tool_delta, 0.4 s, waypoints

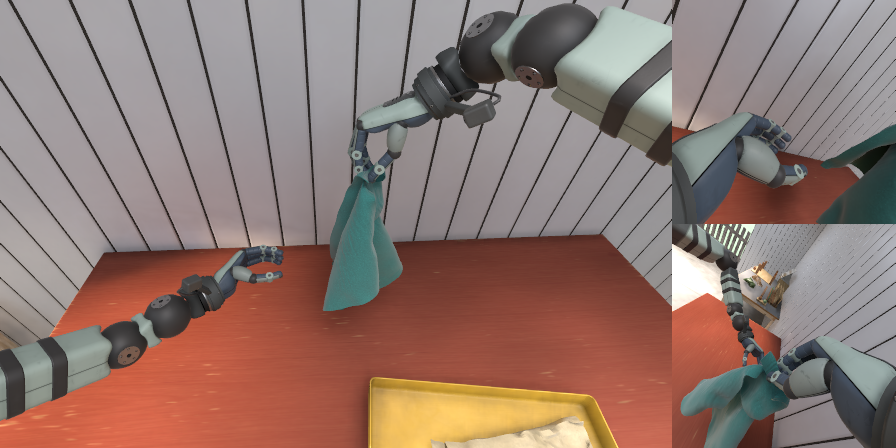R 47 252 385, -18 98 -13, -95 -14 26, 0, tips 19 35 103, 18 48 105, 6 45 104, -11 41 102. L -114 477 410, 99 9 10, 10 1 -99, 36, tips 13 -15 104, 18 -64 106, 3 -63 105, -11 -64 102. Base. Head -3 42. Camera 1541, 0 67 74, 100 0 0

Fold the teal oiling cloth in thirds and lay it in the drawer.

R499501500t500534478i498478488m498490495r500501500 L503493531493500500501t500500500i500500499m500501500r500500500 B500500500 E499500
